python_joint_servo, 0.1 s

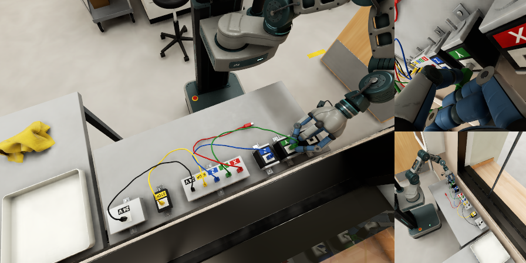R joints -62 41 43 97 56 30 -23, 579 51 97, 19 -70 -69, 98 19 8, 8, tips 0 -7 157, -17 0 122, 0 20 159, 23 0 93. Torso joints 519. Base. Camera 692 -316 717, -38 7 -92, 27 96 -4
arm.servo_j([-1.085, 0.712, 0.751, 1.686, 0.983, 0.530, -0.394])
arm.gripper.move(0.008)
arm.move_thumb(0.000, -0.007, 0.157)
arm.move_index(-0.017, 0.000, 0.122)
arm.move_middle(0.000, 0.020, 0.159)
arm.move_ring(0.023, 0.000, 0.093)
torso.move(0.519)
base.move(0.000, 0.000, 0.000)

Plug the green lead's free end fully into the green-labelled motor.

arm.servo_j([-1.084, 0.712, 0.753, 1.686, 0.981, 0.530, -0.393])
arm.gripper.move(0.000)
arm.move_thumb(0.000, 0.010, 0.147)
arm.move_index(-0.024, 0.000, 0.107)
arm.move_middle(0.000, -0.003, 0.146)
arm.move_ring(0.023, 0.000, 0.098)
